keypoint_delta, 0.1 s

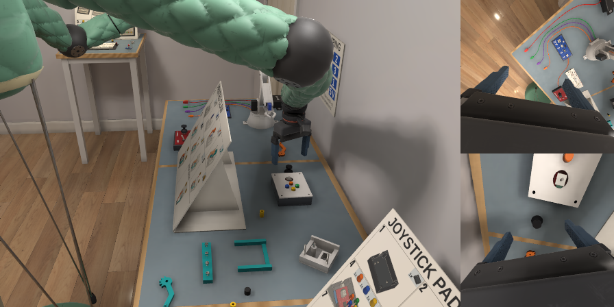R 192 644 1127, 0 100 0, -87 0 -50, 106. L -148 384 1672, 1 100 2, 70 1 -71, 110. Base. Camera 1503, 0 49 87, 100 0 0

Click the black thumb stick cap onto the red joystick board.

R500507500466500479535500519 L500500500 B500500500
